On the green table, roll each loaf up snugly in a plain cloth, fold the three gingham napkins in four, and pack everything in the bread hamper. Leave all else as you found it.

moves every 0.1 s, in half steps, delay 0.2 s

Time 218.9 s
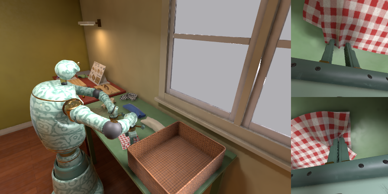C525 R472701474500600499533500406002e455620409 L436704507501600499544499410025e393641567

hold
hold
L499504501499500501492
hold
L500506500
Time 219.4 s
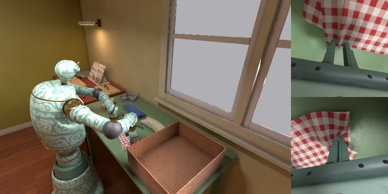C525 R472701474500600499533500406002e455620409 L436704507501600499544499410020e393641567

hold
L500504500500500500496
hold
hold
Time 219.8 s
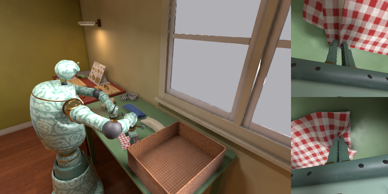C525 R472701474500600499533499406002e455620409 L436704507500600499544499410012e393641567

L499506501
L499506501500500500495
hold
L500504500
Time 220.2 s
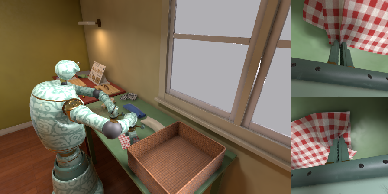C525 R472701474500600499533500406002e455620409 L436704507500600499545499410002e393641567

hold
hold
L499506501
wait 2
L500494500
L501486501501504501500
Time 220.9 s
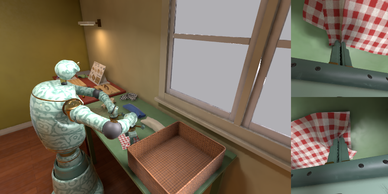C525 R472701474500600499533500406002e455620409 L436704507500600499545499410002e393641567

L503478506503508500500
L505474510503512500500
L511482518500516500500
L517494526500518500500
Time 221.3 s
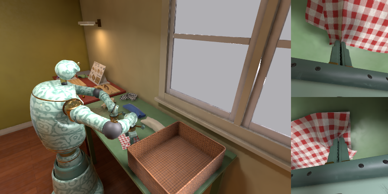C525 R472701474500600499533500406002e455620409 L436701508500600500541500409002e394639567

L518506528500518500500
L514512523500516500500
L508514515500512500500
L503514508501506499500
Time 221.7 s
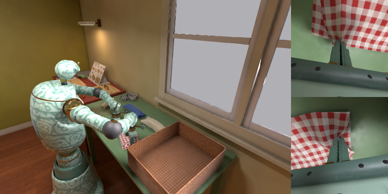C525 R472701474500600499533500406002e455620409 L440700513500600500529500404002e393639569

L502508504
L500502500
hold
hold
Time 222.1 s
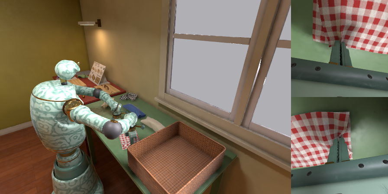C525 R472701474500600499533500406002e455620409 L441703515500600500525500403002e393641569

R499498499500502500510 L497500506500502500510
R500498497501502499513 L496500513499502501528
R500498497 L494498519
R500498497500502500515 L492498520500500500515
R500496497501504501500 L494494521
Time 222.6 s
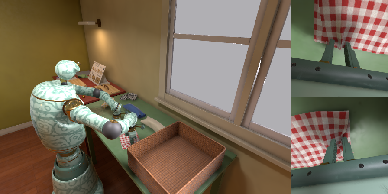C525 R472701474500600500532500405015e455620409 L441703516500600500524500403030e392641570

R500498497501504501510 L495490520
L495484514
R497500500500502500507 L496480510
L497476506
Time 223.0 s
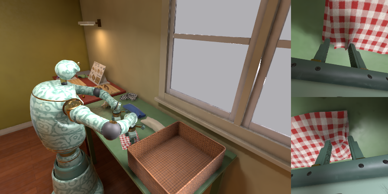C525 R472700473500600501530501405040e454620408 L439701521500600500524500403045e391640575

R497498503500502500506 L499476504
R497498503 L499476504
R497498503499502499500 L499476501
R496500502 L499480501
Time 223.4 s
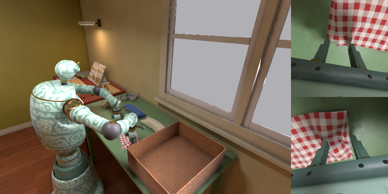C525 R472700474500600501529501404053e454620408 L439697522500600500524500403045e391637577

R497500500500502500500 L500486500
hold
R500498500500500500503 L499498499
hold
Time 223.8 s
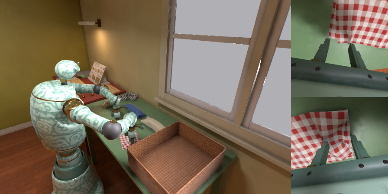C525 R472700474500600500528500404053e455620408 L439693523500600500524500403045e391635578

hold
hold
hold
R497502500500500500497 L499506499499500501491
R497502500500500500494 L500512497499498501477
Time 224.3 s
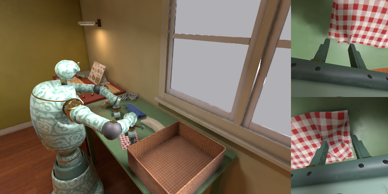C525 R472700474500600500528500404056e455620408 L439693523500600500524500403045e392635578

R499504499 L501516496
R497504497503500500497 L503520494501500499486
R497504497 L503522494
R497504497 L501520493500500500494
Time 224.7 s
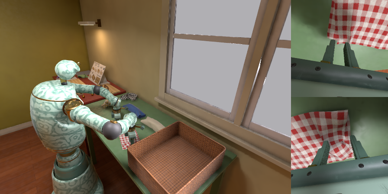C525 R472701474500600500528500404047e455620408 L439696522499600499525500403008e391636577

R499504499 L501516496
R497502500 L503512497
L500506497
hold
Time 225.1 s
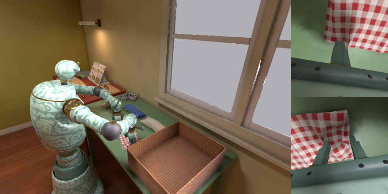C525 R471702474500600501528501404047e454621408 L440700521499600500525500403000e391639575

R500500500
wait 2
R499506499
R499512499
R500510500
